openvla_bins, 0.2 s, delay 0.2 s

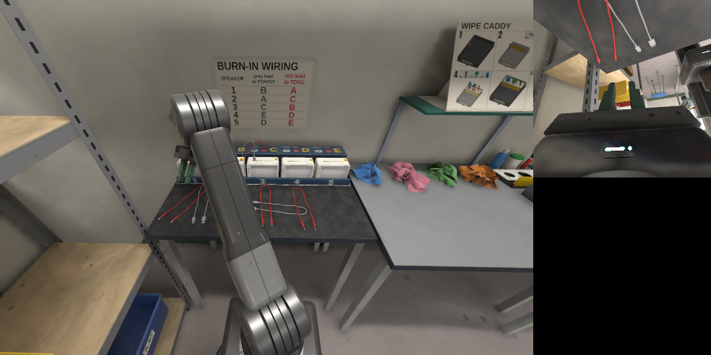R -312 7 758, -25 97 3, 92 25 -32, 23. Base. Head 3 38. Camera 623, 0 -79 -62

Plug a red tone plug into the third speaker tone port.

123 153 143 115 128 137 53 128 128 128 128 128
